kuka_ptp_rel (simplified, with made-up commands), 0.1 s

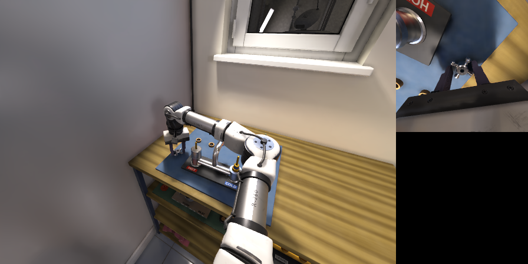R joints 17 96 -89 85 -84 91 37, 758 252 24, -1 0 -100, -52 85 0, 45. Torso joints 498. Base. Camera 255 22 526, 79 20 -58, 25 -97 0

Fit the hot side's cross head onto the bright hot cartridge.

GRIP(10.1)
